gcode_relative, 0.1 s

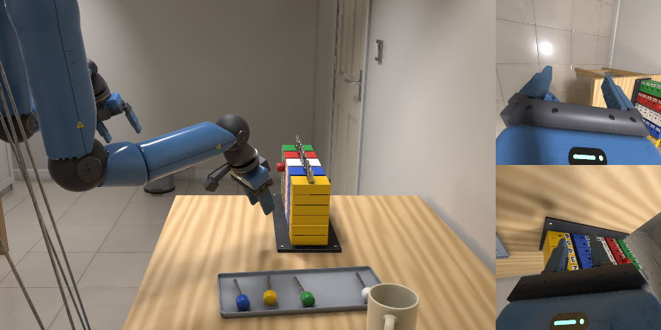R 532 -138 109, 48 19 -86, -8 98 18, 41. L 404 432 183, 47 6 -88, 71 -63 33, 94. Base. Camera -96 -1046 529, 52 80 -28, 84 -54 0

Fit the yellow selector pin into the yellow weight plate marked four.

T1 G91 G1 X-11.8 Y-19.1 Z-3.3 A-1.2 B0.4 C4.3 S41.4
